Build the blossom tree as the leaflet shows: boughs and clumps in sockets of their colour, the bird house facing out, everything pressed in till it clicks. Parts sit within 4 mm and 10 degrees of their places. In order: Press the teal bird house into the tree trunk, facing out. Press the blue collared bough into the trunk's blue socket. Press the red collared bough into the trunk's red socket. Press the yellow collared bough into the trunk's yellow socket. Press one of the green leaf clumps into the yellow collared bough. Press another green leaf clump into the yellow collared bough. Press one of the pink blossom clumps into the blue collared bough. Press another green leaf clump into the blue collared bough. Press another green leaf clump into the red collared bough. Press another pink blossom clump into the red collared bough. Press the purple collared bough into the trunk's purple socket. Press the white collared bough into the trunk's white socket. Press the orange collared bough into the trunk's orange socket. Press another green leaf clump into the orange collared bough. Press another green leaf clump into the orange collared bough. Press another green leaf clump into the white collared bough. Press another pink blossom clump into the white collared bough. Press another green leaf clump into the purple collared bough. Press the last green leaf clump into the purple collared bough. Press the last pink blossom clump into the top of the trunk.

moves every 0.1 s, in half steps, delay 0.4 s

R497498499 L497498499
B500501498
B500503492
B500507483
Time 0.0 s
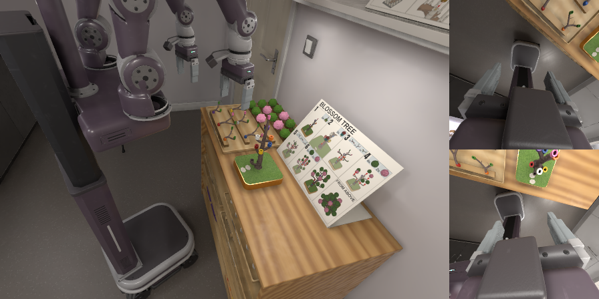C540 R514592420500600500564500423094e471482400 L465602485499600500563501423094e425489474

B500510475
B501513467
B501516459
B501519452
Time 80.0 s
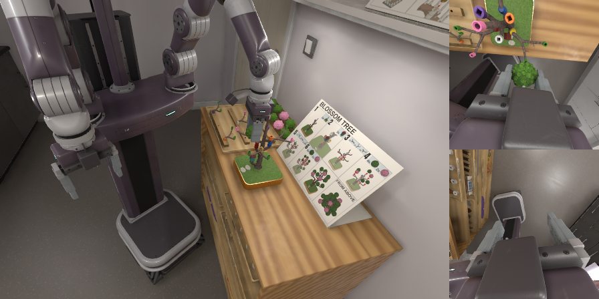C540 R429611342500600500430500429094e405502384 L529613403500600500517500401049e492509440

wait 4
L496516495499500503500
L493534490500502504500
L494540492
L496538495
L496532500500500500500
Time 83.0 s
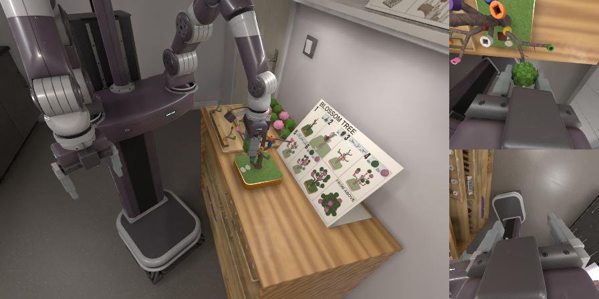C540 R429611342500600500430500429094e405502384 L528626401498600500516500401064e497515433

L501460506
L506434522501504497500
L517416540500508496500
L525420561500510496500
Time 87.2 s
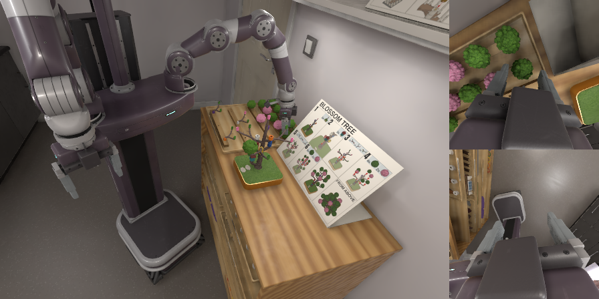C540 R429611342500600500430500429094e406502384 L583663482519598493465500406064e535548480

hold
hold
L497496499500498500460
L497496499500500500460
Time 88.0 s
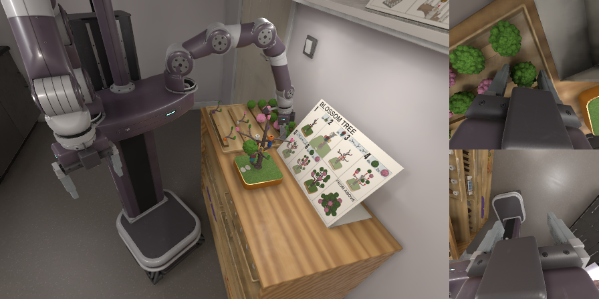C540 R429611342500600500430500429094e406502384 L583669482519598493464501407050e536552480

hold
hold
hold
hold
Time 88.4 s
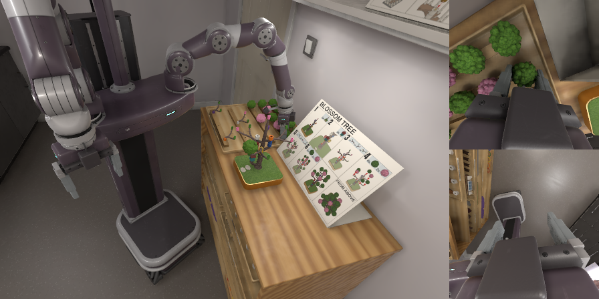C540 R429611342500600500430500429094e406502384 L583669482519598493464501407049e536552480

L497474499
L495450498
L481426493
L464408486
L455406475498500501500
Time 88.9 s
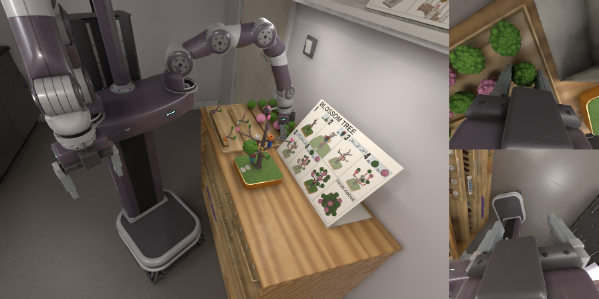C540 R430611342500600500430500429094e406502384 L584667482519598493464501407049e535551480

L452410465
L453416454
L455418444
L461422432498500501500
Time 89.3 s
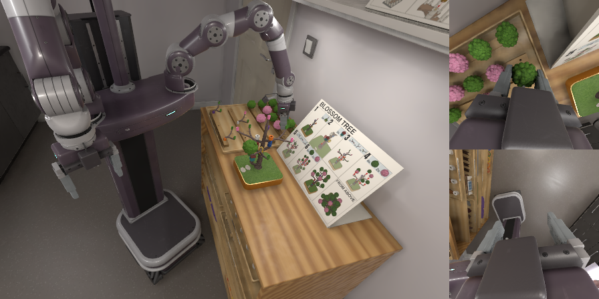C540 R429611342500600500430500429094e406502384 L579651480520598493464501407049e530539479

L467430423
L472436414
L477444411497500504500
L482448404
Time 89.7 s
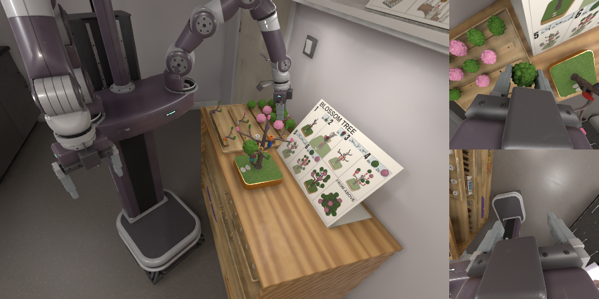C540 R429611342500600500430500429094e406502384 L568631467520598493465501406049e514518470

L483454400
L483462400
L482468398
L476472396496500500500
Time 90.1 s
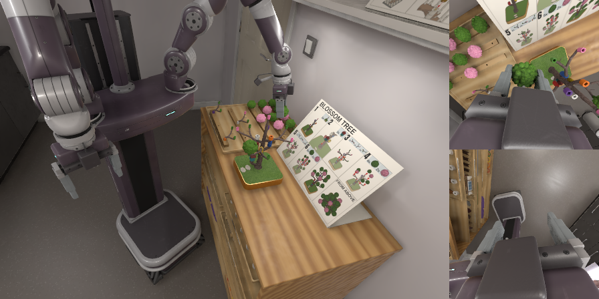C540 R429611342500600500430500429094e406502384 L563620450519598493465500406049e507512463

L470476397
L463482400
L456488404496502502500
L448494412
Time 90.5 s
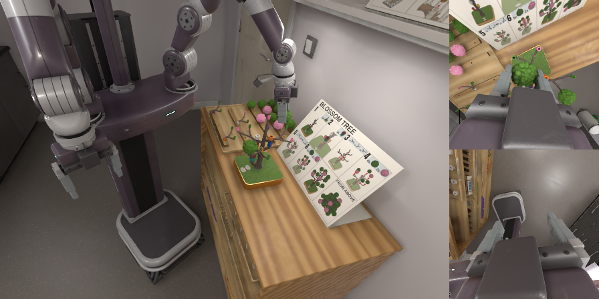C540 R429611342500600500430500429094e406502384 L559611425519598493465500406049e499509452

L447498423
L454502442
L467504465
L483502484
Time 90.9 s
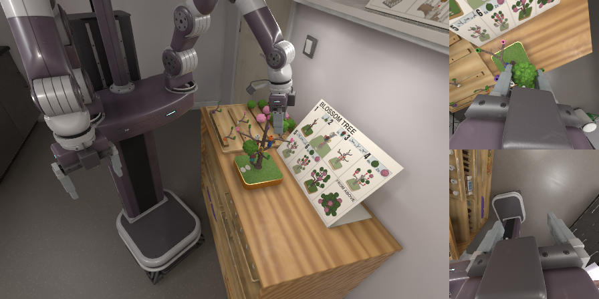C540 R429611342500600500430500429094e405502384 L549609404519598492465499406049e495509443

hold
hold
hold
hold
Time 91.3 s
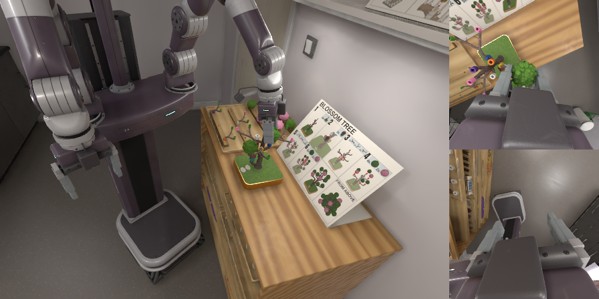C540 R429611342500600500430500429094e405502384 L542609395519598491465498406049e492510439

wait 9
L504512500
L510526497501500502500
L510536497
L505538497
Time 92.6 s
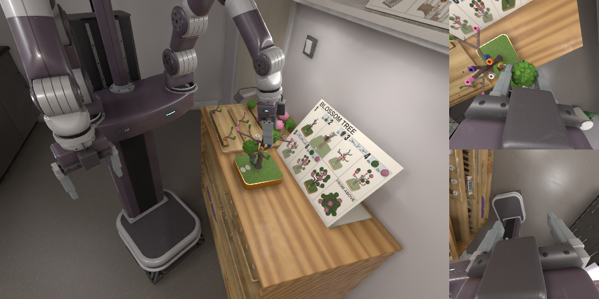C540 R429611342500600500430500429094e405502384 L542609395519598491465498406049e492510439

L502532499500500500500
L499526503
L497520504
L499518503
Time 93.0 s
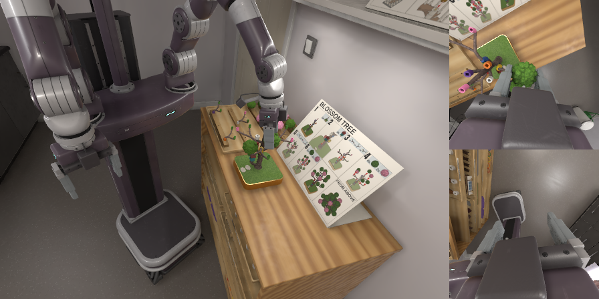C540 R429611342500600500430500429094e406502384 L544616394518598492465498406049e496514436

L498518501
L498518501
L498516501
L498518501
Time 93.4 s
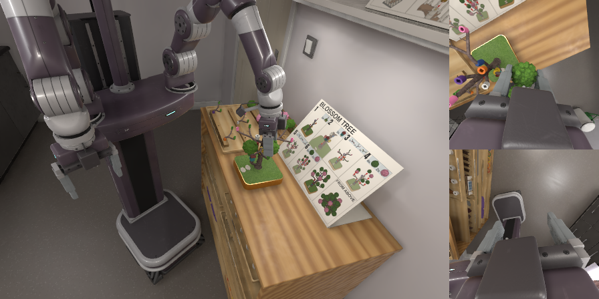C540 R429611342500600500430500429094e405502384 L544622395517598492465498406049e498516434

L499518503
hold
hold
L499506503
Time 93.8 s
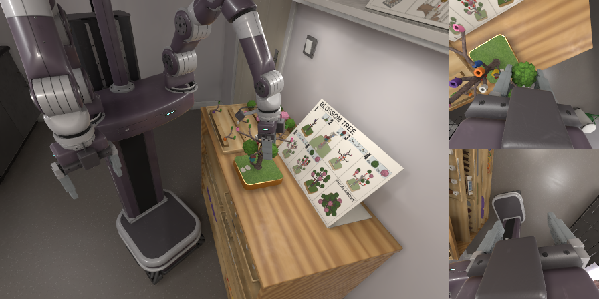C540 R429611342500600500430500429094e406502384 L544624394518598492465499407049e499517433

L499496503
L499494503
hold
hold
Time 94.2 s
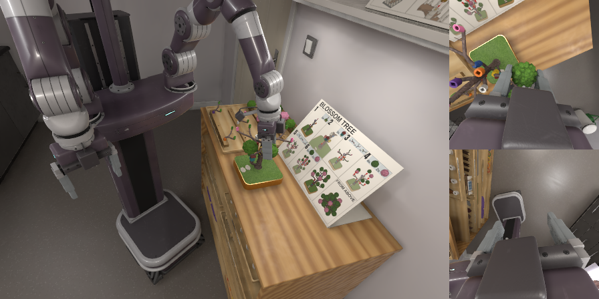C540 R429611342500600500430500429094e406502384 L544624394518598492464499407049e499517433

L498494501501500502515
hold
hold
hold
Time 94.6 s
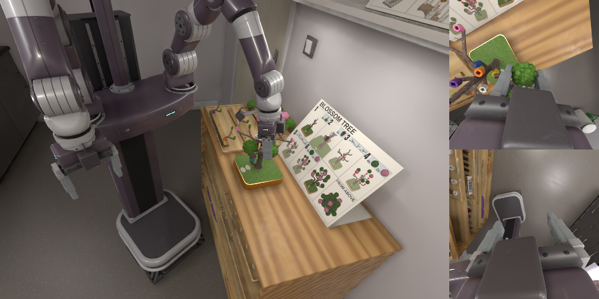C540 R429611342500600500430500429094e405502384 L544624395518598492465499406049e499517433

L497490504
L494470505
L500452518
L516440541
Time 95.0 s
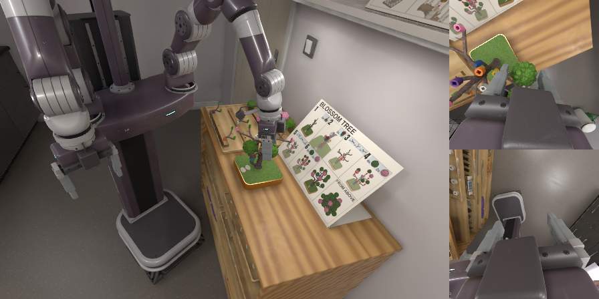C540 R429611342500600500430500429094e405502384 L544624394517598492465499406064e499517433

L531442565
L541462580500498500500
L544482592
L540496596
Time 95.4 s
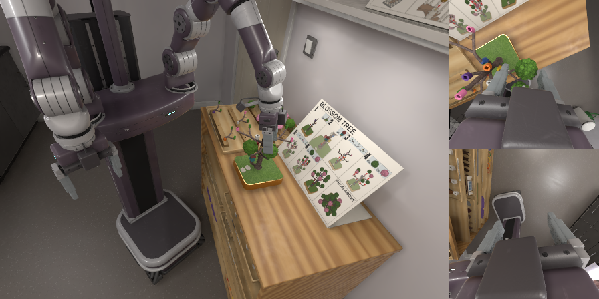C540 R429611342500600500430500429094e405502384 L545614399517598492465499407064e496512439

L532506598
L525516601503498501500
L517524600
L514530598502498499500
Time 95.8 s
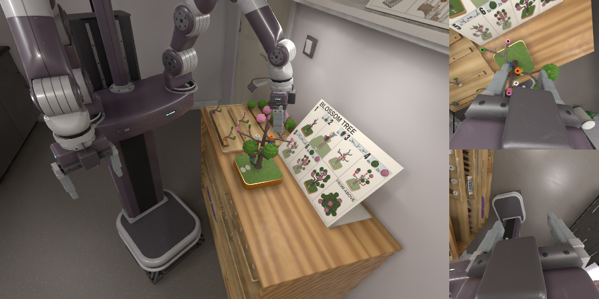C540 R429611342500600500430500429094e405502384 L554609415517598491465498406064e496509447

L509534598502498499500
L505538598502498499500
L501542598
L498544597
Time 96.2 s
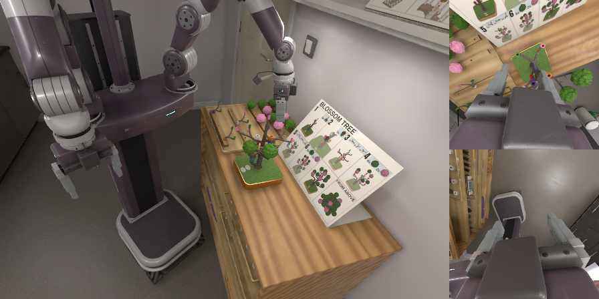C540 R429611342500600500430500429094e405502384 L559613436516598491466498406064e500509456

L494548594
L492548593504500498500
Re500502500 L492550593503500496500e531522550
L490552594
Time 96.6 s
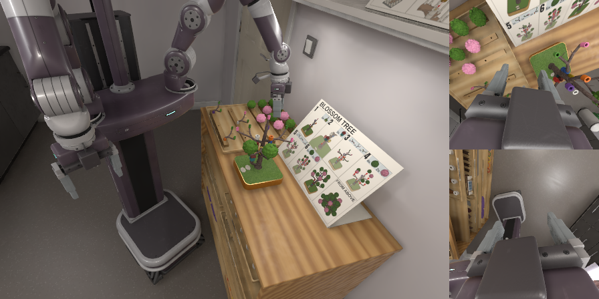C540 R429611342500600500430500429094e406502384 L561623460516598491467497406064e507513467

L489552592504500498500
L488552590504502498500
L488556590
L488556586503500496500
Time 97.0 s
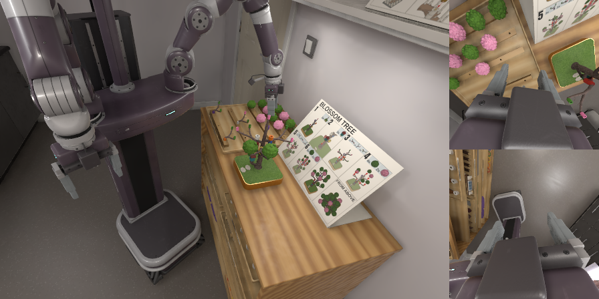C540 R429611342500600500430500429094e405503384 L560633477517598491466498406064e512517475

L487556584
L489552579
L493546563
L495536545502500499500
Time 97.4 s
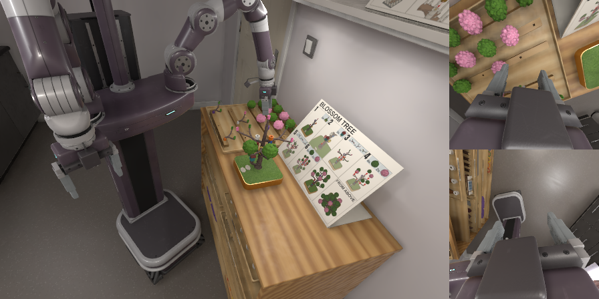C540 R429611342500600500430500429094e405503384 L558647499519598492465498406064e517528492

L497520526
hold
L496500500
hold
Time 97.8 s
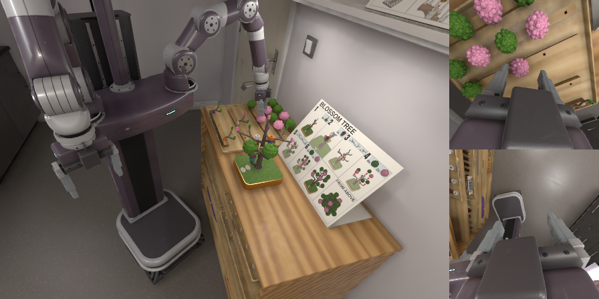C540 R429611343500600500430500429094e405503384 L557657513519598492465499406064e519538502

hold
hold
hold
L499498498
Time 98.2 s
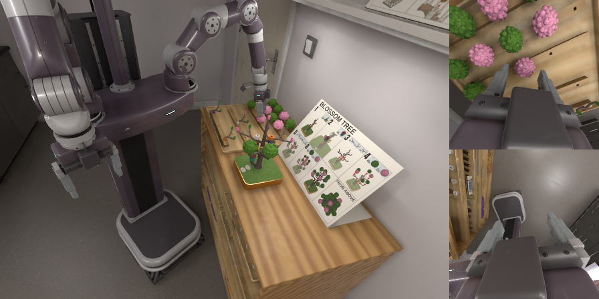C540 R429611342500600500430500429094e405503384 L557658514519598492465499406064e519539503

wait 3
L500512496501502502500
L501528493
L500536496
L499536498
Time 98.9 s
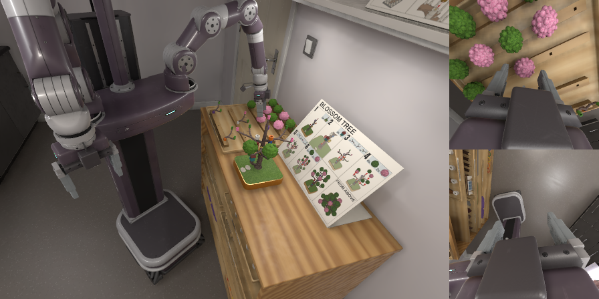C540 R429611342500600500430500429094e405503384 L557658514519598492465500406064e519539503

L499526498
L497516499
hold
L498500501
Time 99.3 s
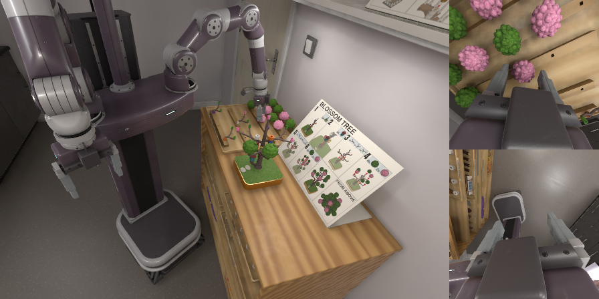C540 R429611342500600500430500429094e405503384 L557666513518598492464499407064e521545503

hold
L497498499500500500460
L497498499500500500460
L499498498500500500460
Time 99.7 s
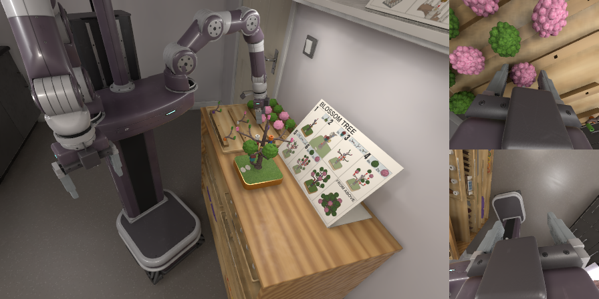C540 R429611342500600500430500429094e405503384 L557668513518598492464499407064e522548504

L499498498500500500490
L497498499500500500490
L497498499500500500490
hold
hold
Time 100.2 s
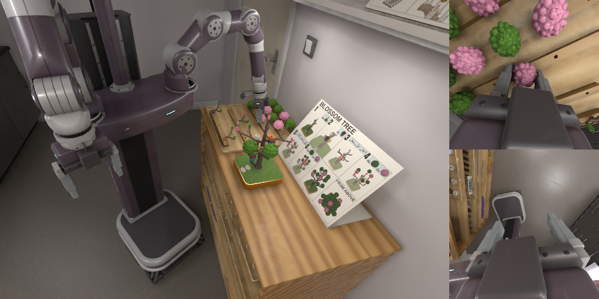C540 R429611342500600500430500429094e405503384 L557668513518598492464499407049e522548504

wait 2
L497476499
L499452494
L501434466500504500500
L503428437500508500500
L506428420498510501500
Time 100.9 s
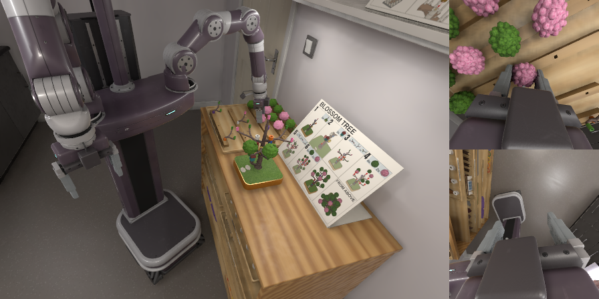C540 R429611342500600500430500429094e405503384 L557668513518598492464499407049e522548504

L507432414496512502500
L508436412496516502500
L508438412496516502500
L507436410496518502500
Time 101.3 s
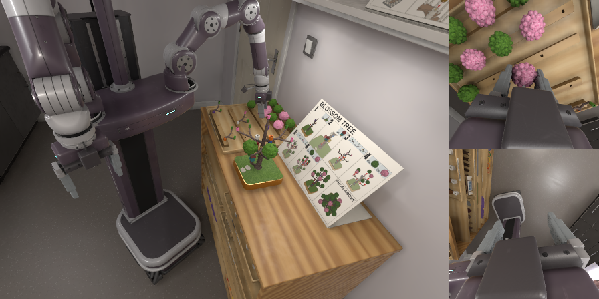C540 R429611342500600500430500429094e405503384 L558653504518598493461500408049e519532494

L508436407496518502500
L508440407496518502500
L508442407496520502500
L510440406496520500500
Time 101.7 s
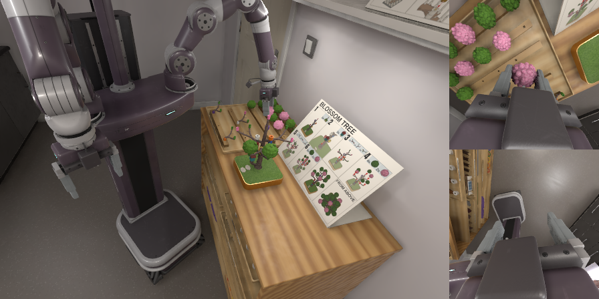C540 R429611342500600500430500429094e405503384 L560640485516598489451499413049e515521481

L510442406496520502500
L512446405496520502500
L513448403496520502500
L511452404496520502500
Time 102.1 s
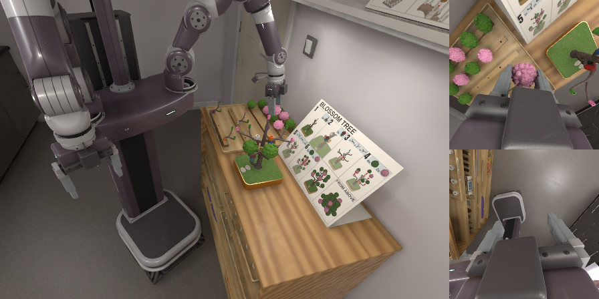C540 R429611342500600500430500429094e405503384 L562628468514598487441497419049e511516472

L510456402496518502500
L511466404496514502500
L510476411
L507486432497504499500
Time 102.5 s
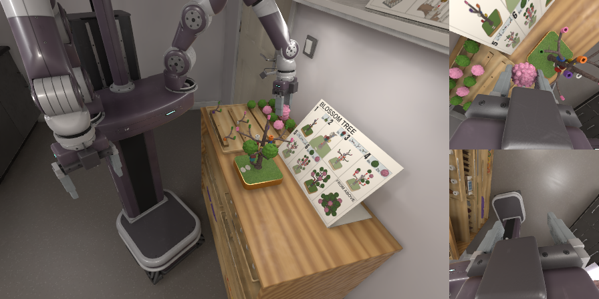C540 R429611342500600500430500429094e405503384 L565615444510598483428496430049e507512461

L503496456
L500498478
hold
hold
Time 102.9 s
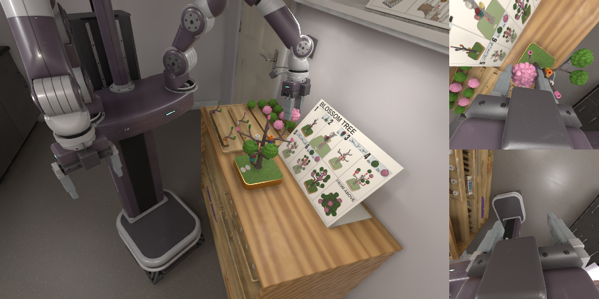C540 R429611342500600500430500429094e405503384 L567609424508598482423495436049e507514453

hold
hold
hold
hold
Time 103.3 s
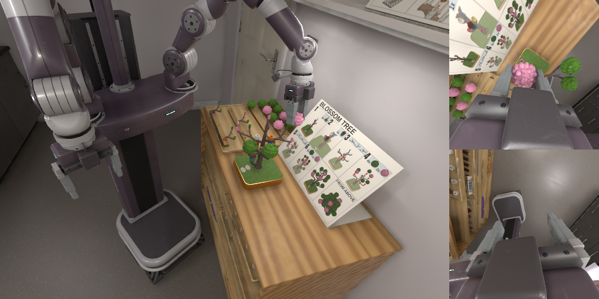C540 R429611342500600500430500429094e405503384 L568609420508598481423494437049e508514452

L498498501
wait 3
L503512496
L508526494501500502500
L508534494
L505538497501500502500
L500532500
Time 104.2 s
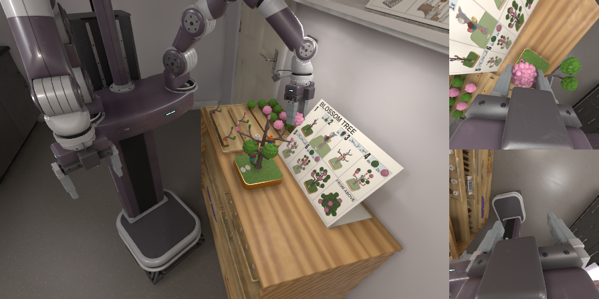C540 R429611342500600500430500429094e405503384 L568609420508598481423494437049e509515451

L496524502
L498518501
L498518501
L498518501
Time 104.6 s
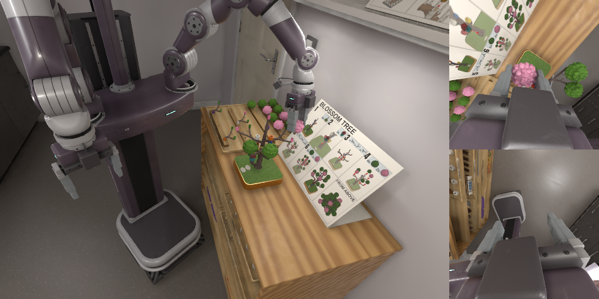C540 R429611342500600500430500429094e405503384 L569617419506598482423493437049e513520449

L498518501
L498516501
L496518502
L498518501
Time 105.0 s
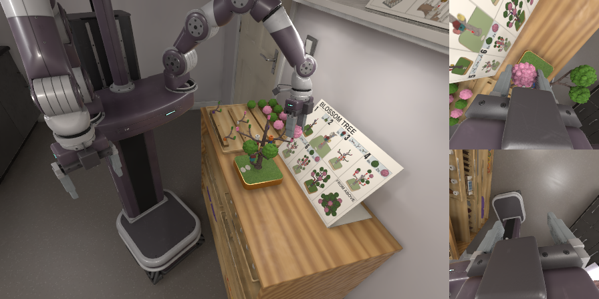C540 R429611342500600500430500429094e405503384 L569622419507598482423493437049e515522449

hold
hold
L498506501
L498496501
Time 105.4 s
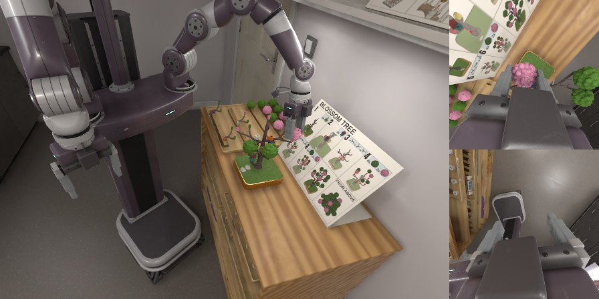C540 R429611342500600500430500429094e406502384 L569624419507598482423494437049e516522448

L498494501
hold
hold
L498494501498500501515
hold
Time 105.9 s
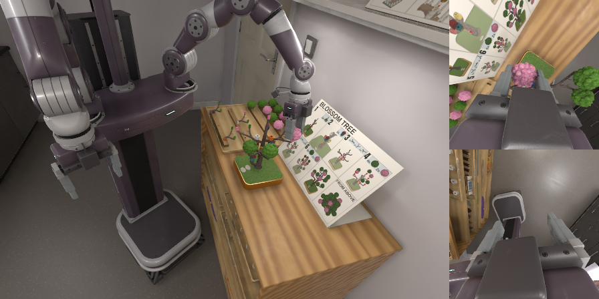C540 R429611342500600500430500429094e405503384 L569624419507598482423494437049e515522449

hold
hold
L496496502
L495478504
